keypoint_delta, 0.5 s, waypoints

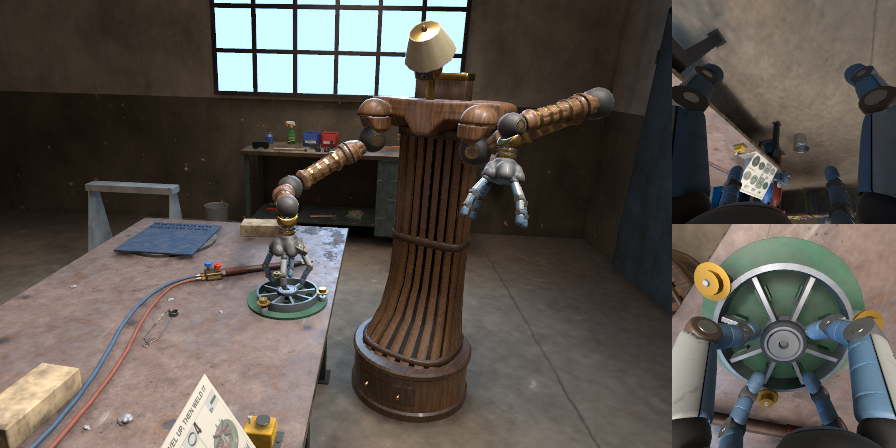R -161 735 1585, 0 100 0, -100 0 9, 87, tips 0 -53 179, 54 -1 178, 0 54 179, -53 0 178. L 498 409 1366, -15 95 -29, 94 23 26, 195, tips 0 110 179, 110 0 179, 0 -110 179, -110 0 179. Base. Camera 1571, 1 31 95, 100 -3 0

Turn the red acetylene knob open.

R500473500505499499496499500t500500500i500500500m500500500r500500500 L500500500500499500500500500 B500500500
